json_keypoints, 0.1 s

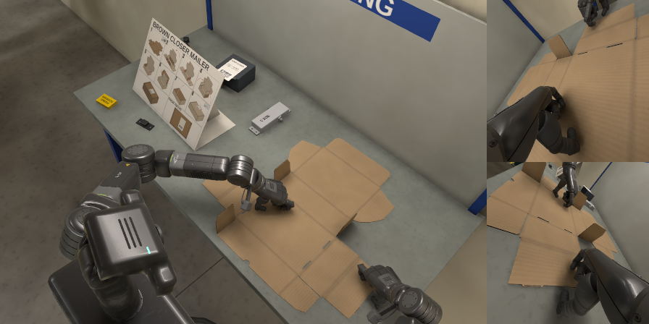R 536 -262 1, 3 7 -100, 38 92 7, 28, tips 16 17 107, 16 77 108, 6 44 75, -10 40 67, -21 39 59. L 517 98 -1, 0 0 -100, -74 68 -1, 28, tips 17 -17 107, 16 -77 107, 6 -44 74, -10 -40 66, -21 -39 59. Base. Camera 20 -314 1107, 40 45 -80, 75 -66 0
{"right": {"points": [533.0, -270.5, 120.3, 527.2, -284.4, -1.1, 545.3, -240.0, 2.4], "thumb": [15.7, 17.1, 106.8], "index": [16.1, 76.6, 107.5], "middle": [6.3, 43.7, 74.6], "ring": [-9.8, 40.1, 66.5], "little": [-21.3, 38.8, 59.1]}, "left": {"points": [516.5, 98.8, 118.9, 499.2, 114.7, -1.2, 534.8, 82.0, -0.9], "thumb": [16.9, -17.2, 106.6], "index": [16.4, -77.1, 107.3], "middle": [6.3, -43.9, 74.3], "ring": [-10.0, -40.0, 65.9], "little": [-21.1, -39.2, 59.4]}, "base": [0.0, 0.0, 0.000]}

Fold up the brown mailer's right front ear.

{"right": {"points": [532.6, -260.5, 116.8, 526.8, -274.7, -4.7, 545.1, -230.1, -1.1], "thumb": [15.7, 17.2, 106.7], "index": [15.9, 76.6, 107.5], "middle": [5.5, 43.8, 74.0], "ring": [-9.9, 40.2, 66.7], "little": [-20.7, 38.9, 59.9]}, "left": {"points": [516.5, 102.1, 105.7, 498.2, 118.3, -14.3, 534.3, 85.4, -14.3], "thumb": [16.4, -16.7, 107.0], "index": [16.1, -77.7, 108.2], "middle": [6.4, -43.9, 74.4], "ring": [-10.1, -40.0, 65.3], "little": [-21.6, -39.2, 59.5]}}
